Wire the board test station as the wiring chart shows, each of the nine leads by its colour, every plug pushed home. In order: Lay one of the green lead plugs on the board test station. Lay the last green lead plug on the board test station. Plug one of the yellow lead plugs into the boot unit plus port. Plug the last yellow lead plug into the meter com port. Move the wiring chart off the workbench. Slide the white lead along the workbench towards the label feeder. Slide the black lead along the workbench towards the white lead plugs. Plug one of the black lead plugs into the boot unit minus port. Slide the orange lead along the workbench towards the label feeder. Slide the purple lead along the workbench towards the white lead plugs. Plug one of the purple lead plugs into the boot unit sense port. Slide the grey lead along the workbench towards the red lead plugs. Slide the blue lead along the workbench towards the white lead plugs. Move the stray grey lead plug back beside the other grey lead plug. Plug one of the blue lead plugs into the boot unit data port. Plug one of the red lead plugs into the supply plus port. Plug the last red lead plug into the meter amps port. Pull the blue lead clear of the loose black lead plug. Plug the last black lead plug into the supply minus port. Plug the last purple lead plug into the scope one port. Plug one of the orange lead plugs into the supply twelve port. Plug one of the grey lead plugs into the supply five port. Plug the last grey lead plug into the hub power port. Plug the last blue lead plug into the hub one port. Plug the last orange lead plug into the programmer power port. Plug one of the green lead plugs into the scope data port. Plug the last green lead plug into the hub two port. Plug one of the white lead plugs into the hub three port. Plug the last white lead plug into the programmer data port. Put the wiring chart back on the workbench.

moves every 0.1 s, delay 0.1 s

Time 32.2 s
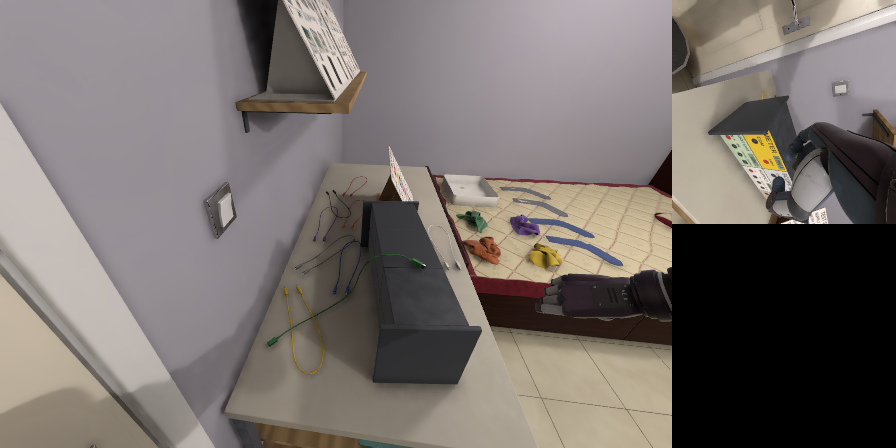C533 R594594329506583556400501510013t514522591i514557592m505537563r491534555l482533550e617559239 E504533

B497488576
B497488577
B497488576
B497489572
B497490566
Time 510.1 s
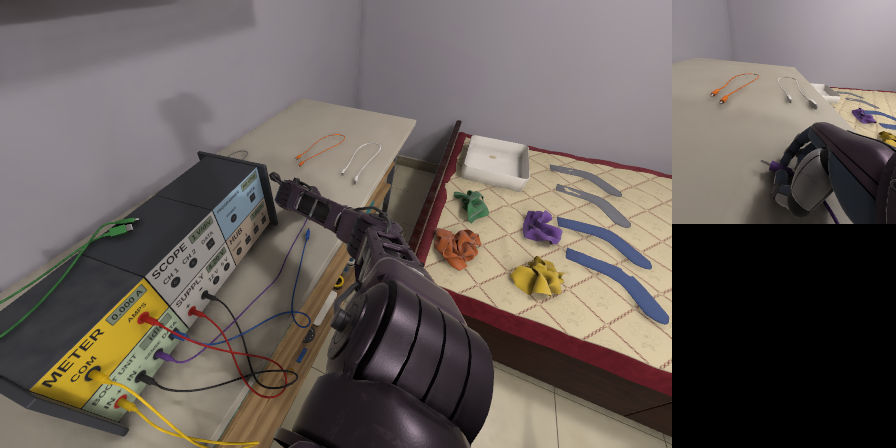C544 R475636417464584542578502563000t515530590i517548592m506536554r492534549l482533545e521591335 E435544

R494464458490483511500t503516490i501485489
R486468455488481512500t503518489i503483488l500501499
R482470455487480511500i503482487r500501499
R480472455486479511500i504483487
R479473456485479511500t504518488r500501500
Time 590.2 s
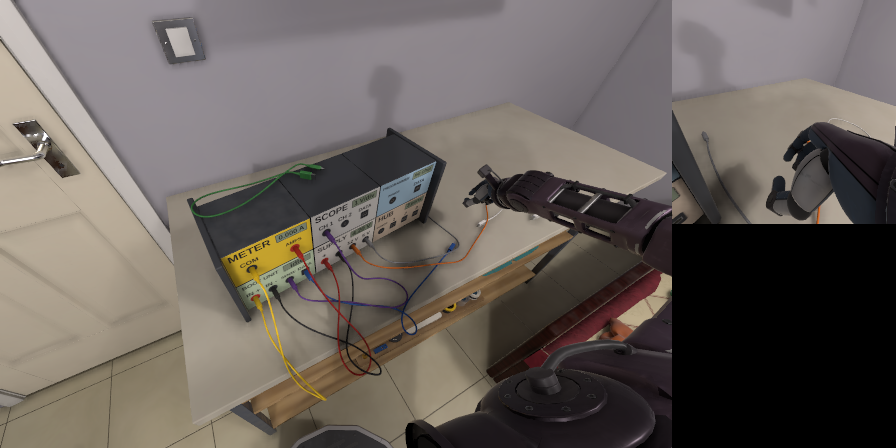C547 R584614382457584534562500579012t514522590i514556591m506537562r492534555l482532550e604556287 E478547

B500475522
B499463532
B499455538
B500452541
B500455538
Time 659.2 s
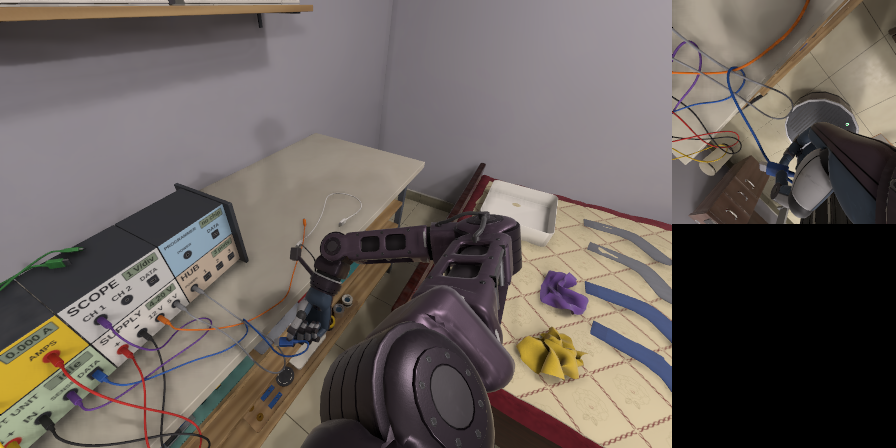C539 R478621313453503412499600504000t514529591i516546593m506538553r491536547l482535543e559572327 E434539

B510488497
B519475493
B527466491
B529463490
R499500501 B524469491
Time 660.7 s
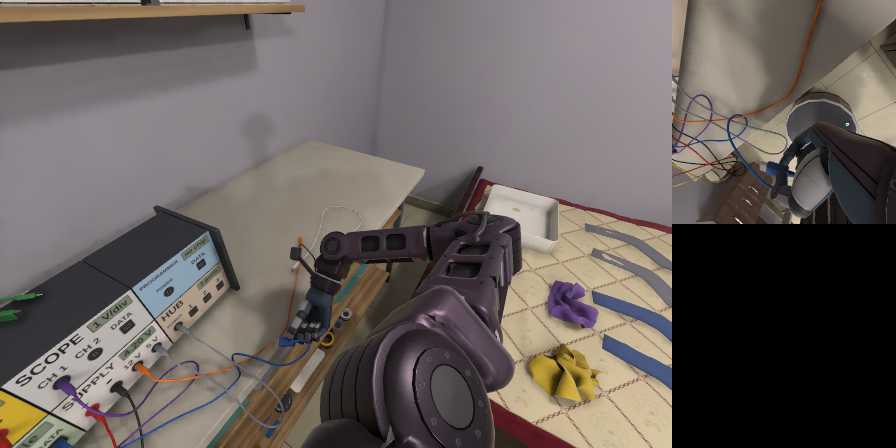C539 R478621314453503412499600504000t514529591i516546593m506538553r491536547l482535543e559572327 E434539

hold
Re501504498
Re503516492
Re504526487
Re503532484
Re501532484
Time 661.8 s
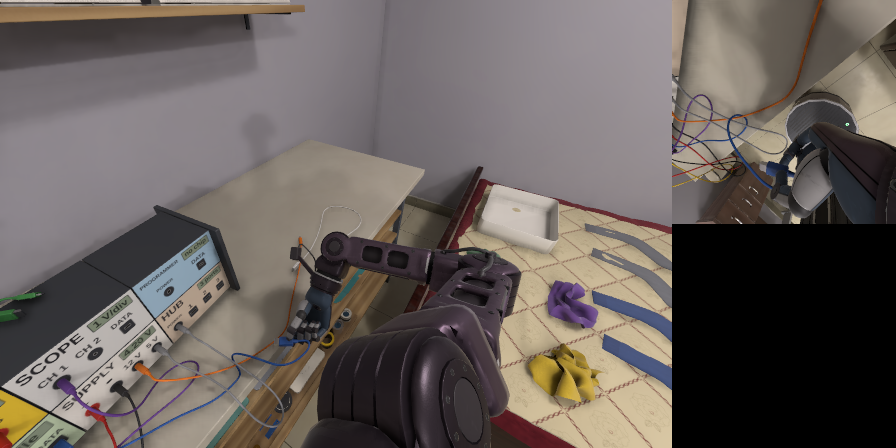C539 R478621314453503412499600504000t514529591i516546593m506538553r491536547l482535543e560586320 E434539

R464503512500511498500e481481526
R453505517500515497500e474484528
R452505517500517496500e474491522
R453504516500519496500e474493519
R454505516500520496500e474497516
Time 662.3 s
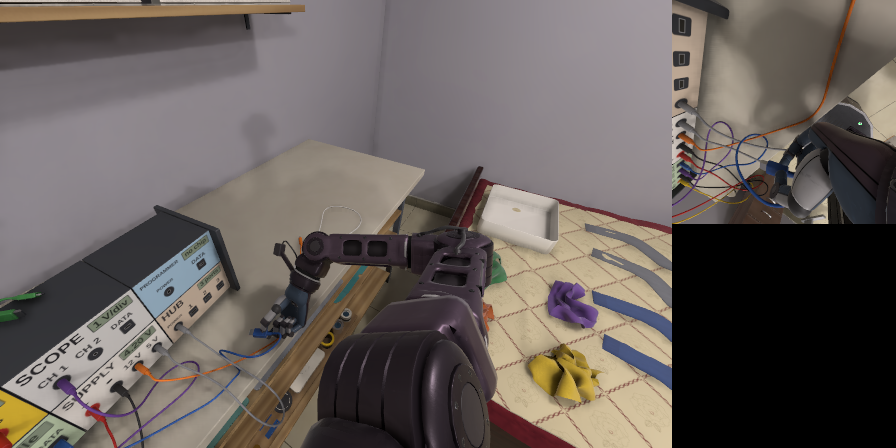C539 R462623319439505421504600503000t515529591i516546593m506538553r491536547l482535543e551581330 E434539

R454506517499519497500
R454508517499519497500
R455510517499517497500
R459512515500515497500
R466514514500510498500
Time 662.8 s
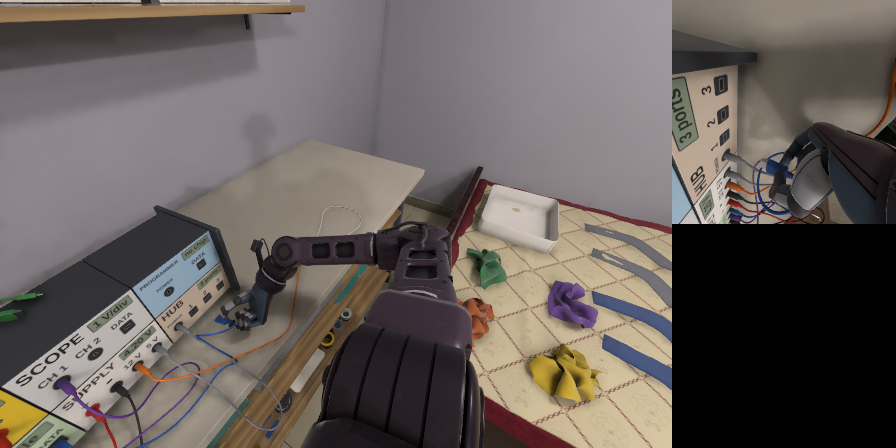C539 R438627329417508444510599499000t515529591i516546592m506538553r491536547l482535543e534587335 E434539

R474514511
R485509506
R494503501
hold
hold
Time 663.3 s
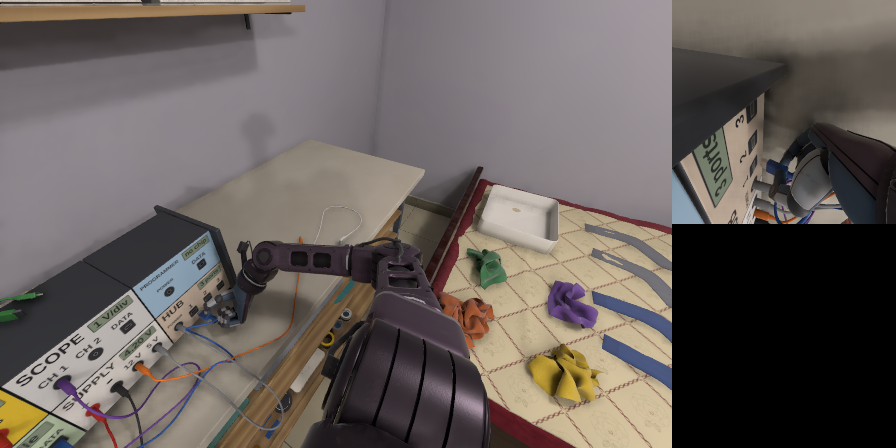C539 R429631333414509450511599498000t516529591i516545592m506538553r491536547l482535543e527592334 E434539

hold
hold
hold
hold
hold
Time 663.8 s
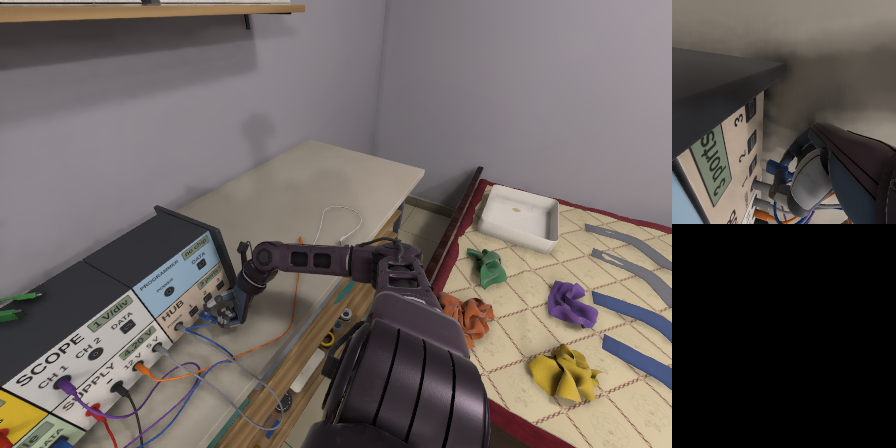C539 R429631333414509450511599498000t516529590i516545592m506538553r491536547l482535543e527592334 E434539

hold
hold
hold
hold
R500500498502500504500
R499500497504500507500t502519489i504483486
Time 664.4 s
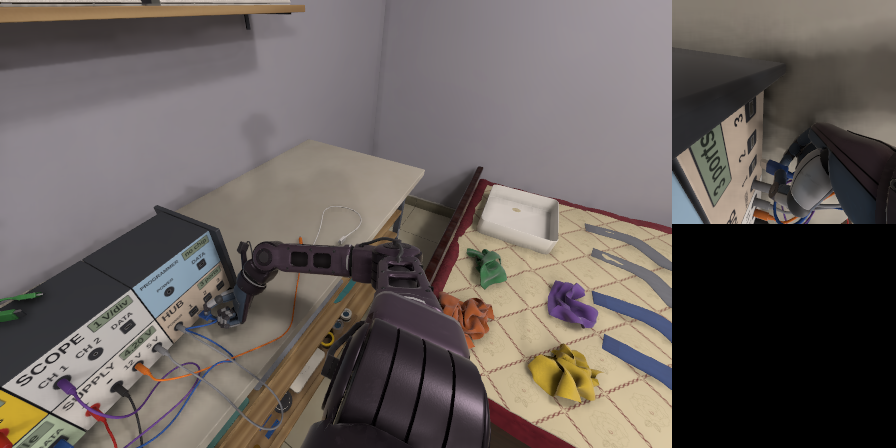C539 R429631333414509450511599499000t515529590i516545591m506538553r491536547l482535543e528593334 E434539

R498500497506500509500
R498500497506500509500
hold
R499500499501500503500
hold
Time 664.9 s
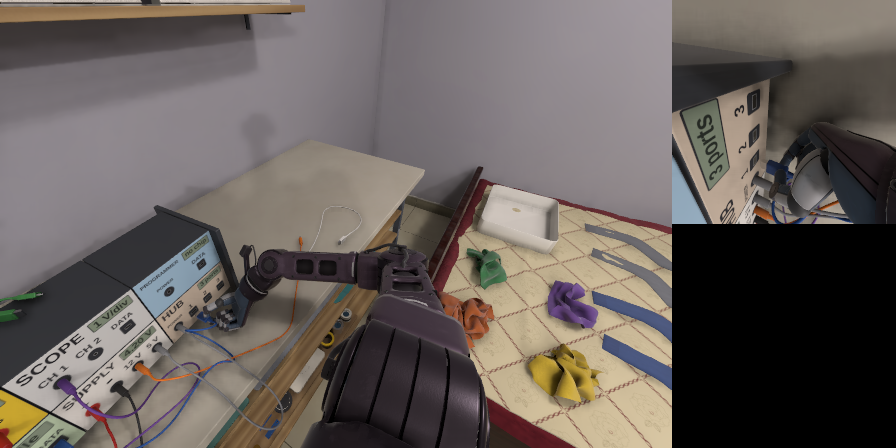C539 R428631332413502450499600506000t515529590i516545592m506538553r491536547l482535543e530595332 E434539

R500500499500500500500
hold
hold
R499500500
R496500500
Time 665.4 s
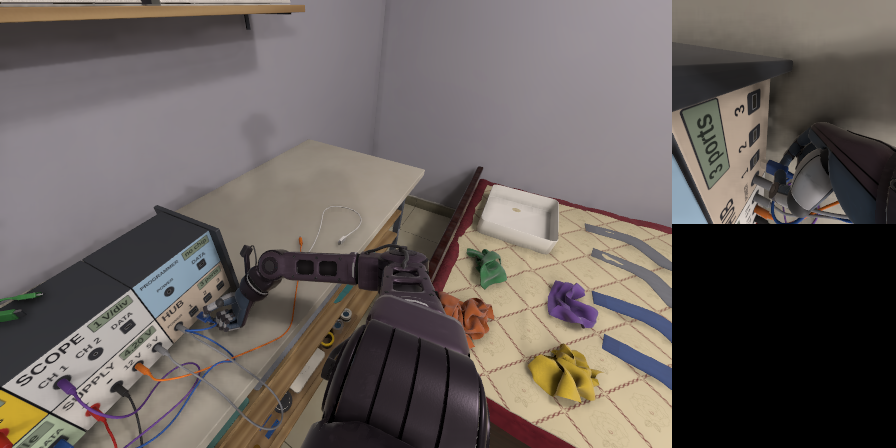C539 R428631332413502450498600506000t515529591i516545592m506538553r491536547l482535543e530595332 E434539

R495500501
R495500501
R496499501
R496499501
R496499501500501498500t501520488
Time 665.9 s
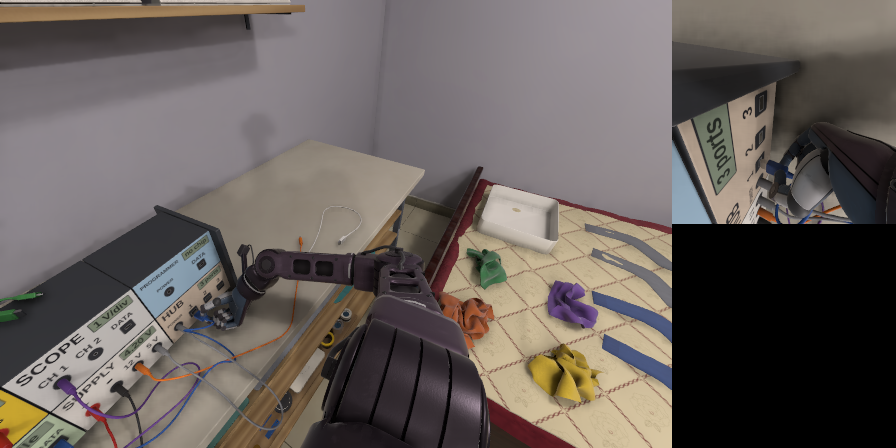C539 R426632333413502450498600506000t515529591i516545592m506538553r491536547l482535543e528596332 E434539

R496499501498503495500
R496499501498504495500
R497499500499503497500
hold
hold
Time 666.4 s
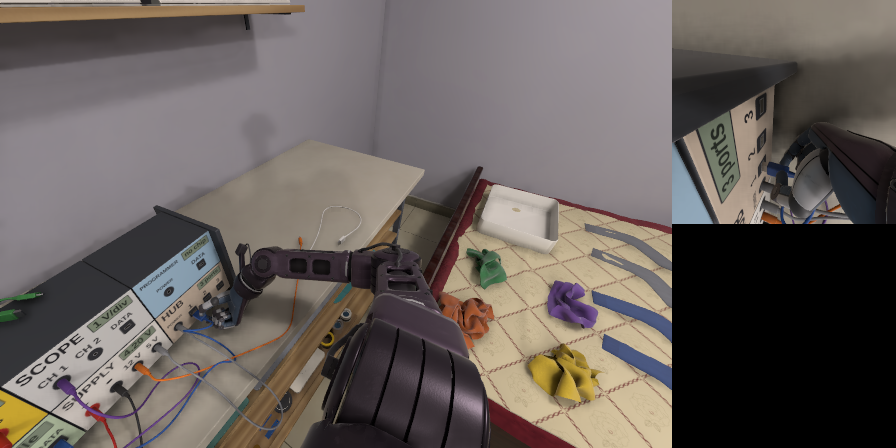C539 R426632334412505453504600504000t513529591i516546592m506538553r491536547l482535543e527595333 E434539

hold
R497498500497499498500
R495498501491498494500
R493497502489498492500
R493497502492498493500
R493497502496499495500
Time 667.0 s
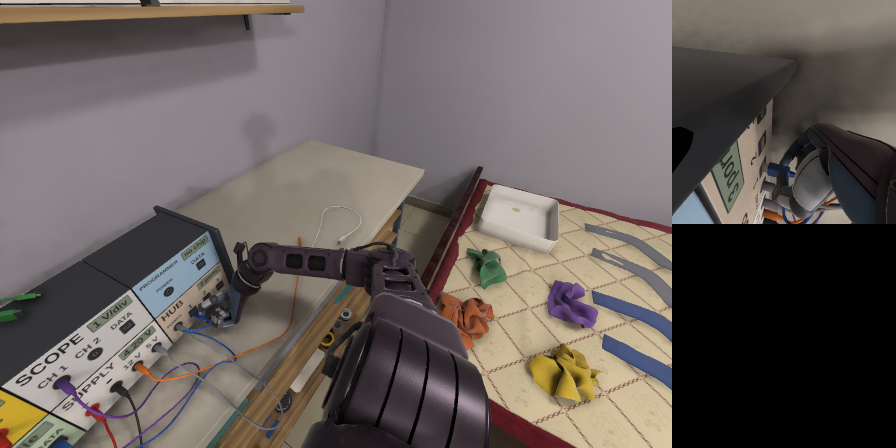C539 R425631334413507451512599493000t511530590i516546592m506538553r491536547l482535543e522595334 E434539

R493498501498500496500
R493498501499500497500
R494499500499500498500
hold
hold
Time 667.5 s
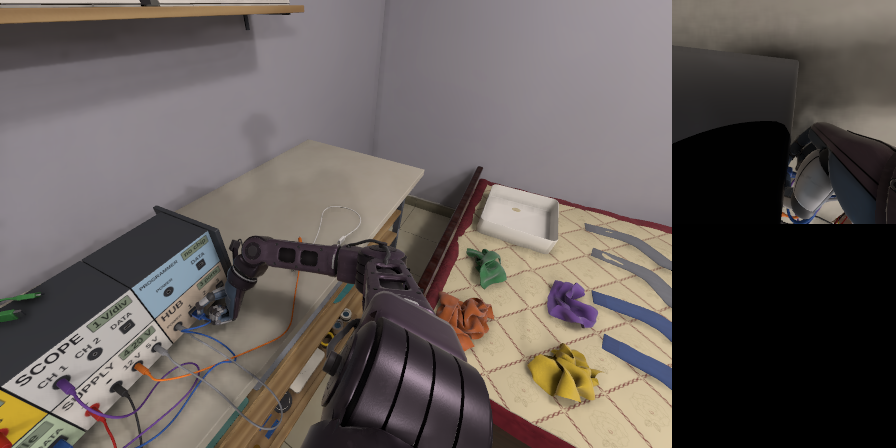C539 R424631334414511450518598490000t510530590i516546592m506538553r491536547l482535543e520594334 E434539

hold
Rt508518489
R495499501
R494500502500500500500
R493500502
hold
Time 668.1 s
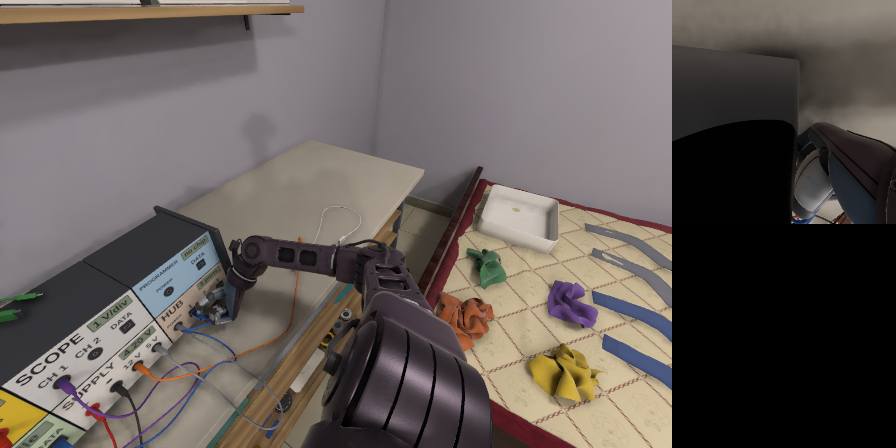C539 R424631335414511450518598490000t510530590i516546592m506538553r491536547l482535543e519594334 E434539

R492500502
R492499502
R492499502
hold
R494499501
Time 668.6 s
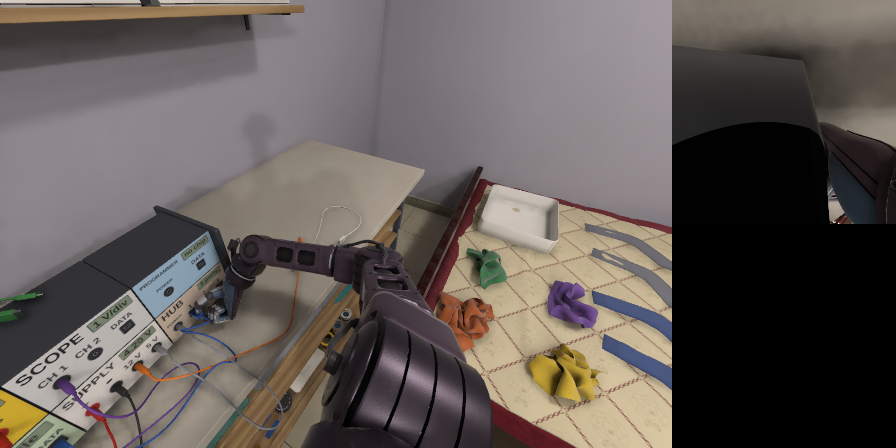C539 R423631335414511450518598490000t510530590i516546592m506538553r491536547l482535543e518595334 E434539

hold
Rt509519489
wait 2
R496498500t507513494i503487491
R498497499t502503499i501496498
R498497498500500500500t500498500i500501500
Rt500496500i500503500
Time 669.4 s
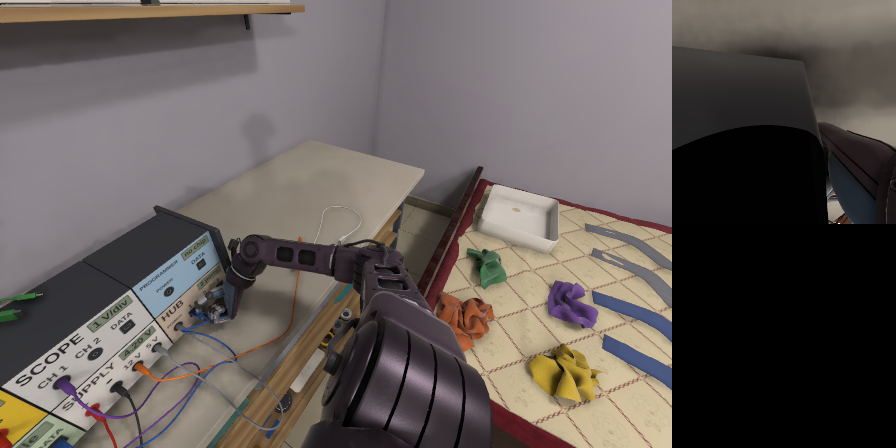C539 R423631335414511450518598490000t510530590i516547592m506538553r491536547l482535543e519594334 E434539

Rt499493500i499508499m500500501r500500501l500500501
Rt502494501i499509499m500499505r500499503
Rt503497501m500498506l500498504
R501500499i499502500m500499506r500498505l500499503
Rt503500500i500499500m500500505r500500504l501498503e501495503
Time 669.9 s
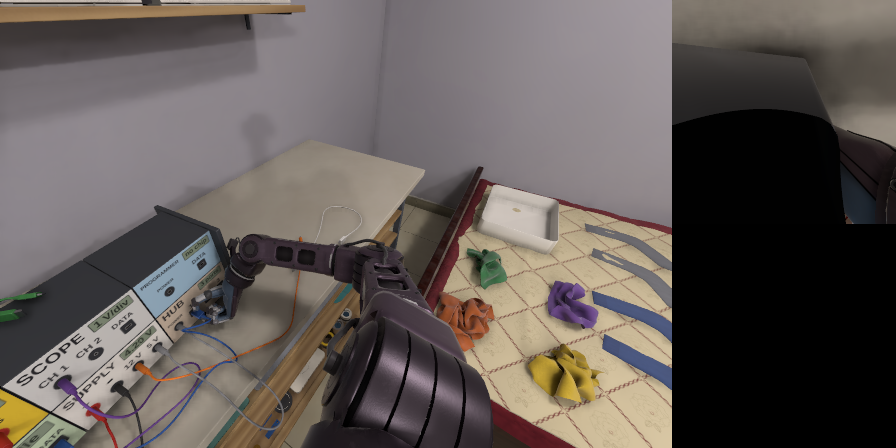C539 R423630335414511450518598490011t512523591i515557592m506536558r491535549l482534546e519594334 E434539

Rr500500503l501499502e501485508
Rr500500502l501499502e500478512
Rr500500502e499476512
Rr500500502l500500501e498477511
Rr500500502e497480509
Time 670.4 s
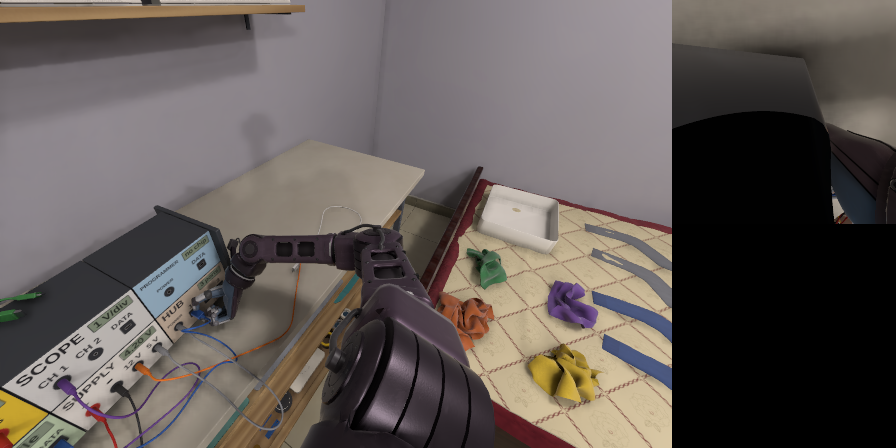C539 R423631335414511450518598490010t514523590i515555592m506536562r491534554l482532549e519585339 E434539

Rl500501501e496481508
Rr500499502e496482507
Re494482507
Re494484506
Re494485505
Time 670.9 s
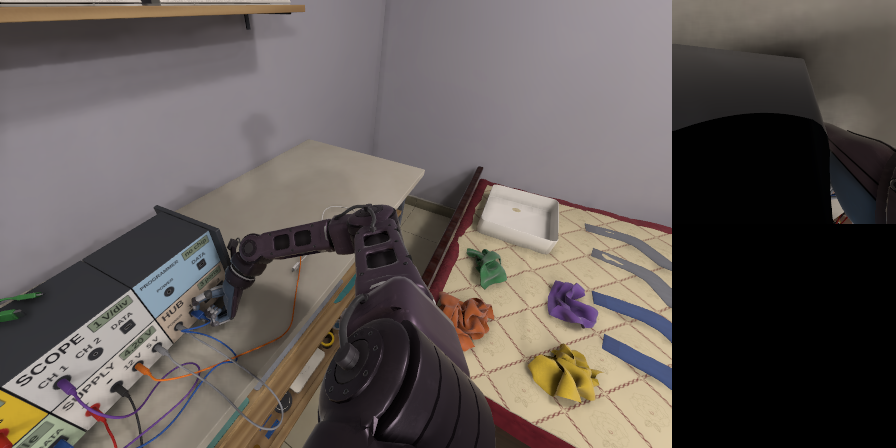C539 R423631334414511450518598490010t514523590i515555592m506536562r491533556l482533550e517578342 E434539

R502499500e496486504
R518495505503501499500r501500500e513482503
R538491511506502498500e533476501
R552488516510504496500r500500499
R554487519513506494500
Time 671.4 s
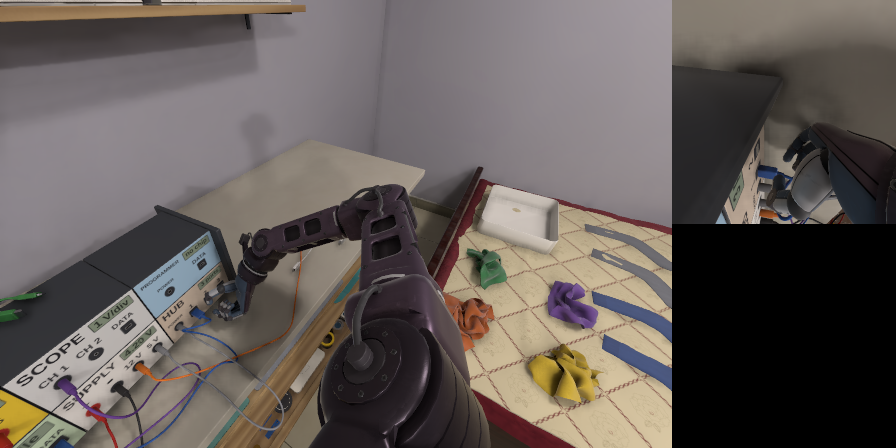C539 R435628339413516454520598496010t515523590i515555592m506536562r492533556l482533550e526566343 E434539

R550489523515507492500
R546492527517507491500
R545494531518508490500
R544495532518509489500
R543495533517509488500
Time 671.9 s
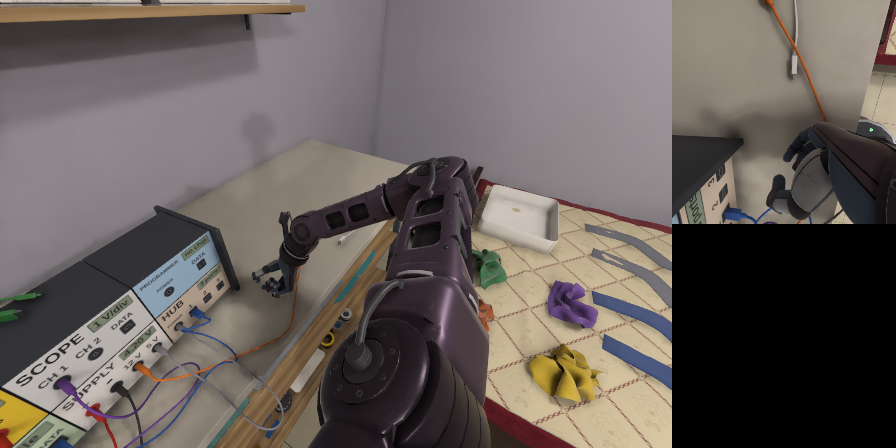C539 R457625352412538471534592517010t515523590i515555592m506536562r492533556l482533550e541554340 E434539

R543496533517510487500
R543497533517510485500
R542497533517510484500e513491492
R542497534517511483500e511495493
R542496534516512483500
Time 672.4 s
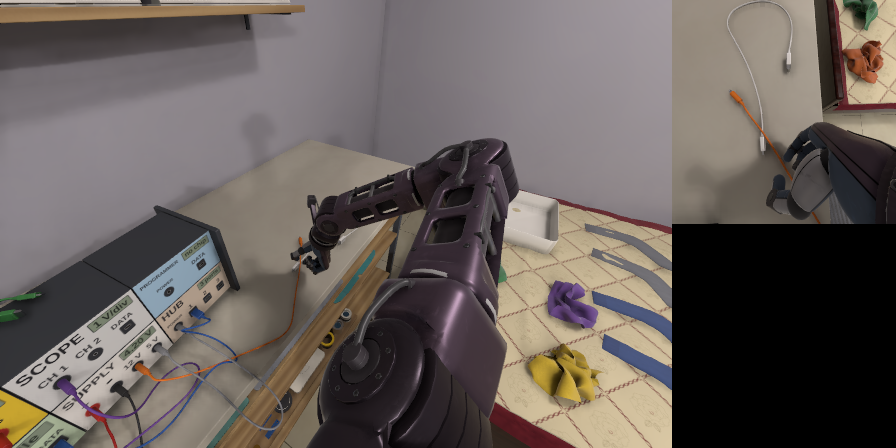C539 R481624371423564503561571535010t515523590i515555592m506536562r492533556l482533550e551545334 E434539

R542497534515512482500
R541497534514512482500
R541498534513512481500
R541497534512512481500
R541498533511511481500
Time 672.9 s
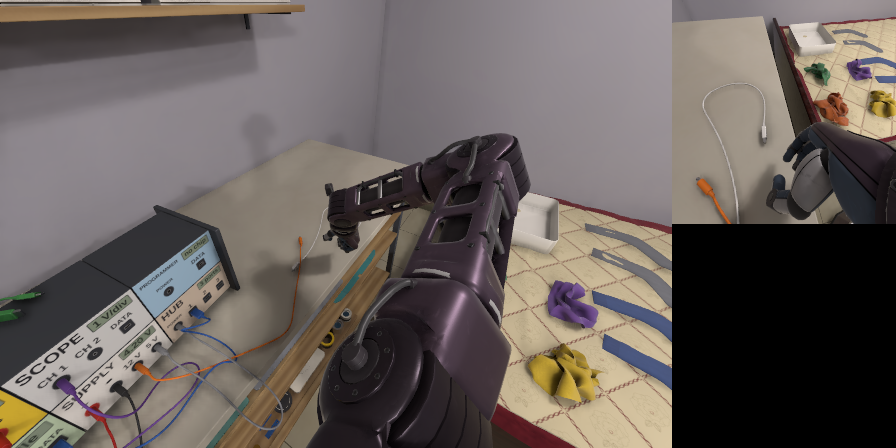C539 R502623389449580532585541534010t515523590i515555592m506536562r492533556l482533550e551544334 E434539

R541498533510511482500
R541498533508511482500
R541497534507511482500
R541497533506510483500
R540497531505509485500
